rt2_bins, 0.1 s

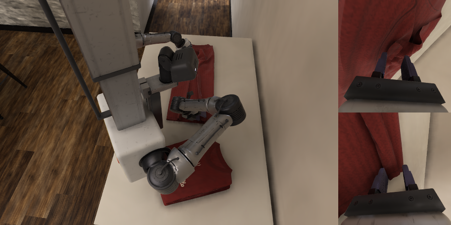R 390 90 841, 71 -24 -66, 57 -34 74, 37. L 565 565 851, 57 -27 -77, 78 -10 61, 36. Base. Camera -40 -516 1905, 21 54 -82, 92 -40 -3

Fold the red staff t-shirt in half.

0 124 130 131 130 132 127 149 124 130 131 132 131 126 149 128 128 128
